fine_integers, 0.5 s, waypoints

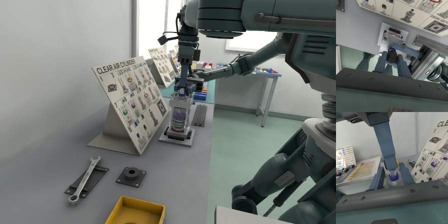R 447 -67 968, 12 99 0, 99 -12 0, 39. L 448 -65 995, 1 1 -100, 6 -100 -1, 27. Base. Camera 376 608 1143, 16 -92 -37, -98 -20 7
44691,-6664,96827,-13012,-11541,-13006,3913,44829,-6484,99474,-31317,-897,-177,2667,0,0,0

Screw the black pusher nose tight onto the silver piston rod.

44599,-8184,96692,-13015,-11570,-12975,4006,44826,-6486,99536,-31317,-897,-177,0,4,-7,-2
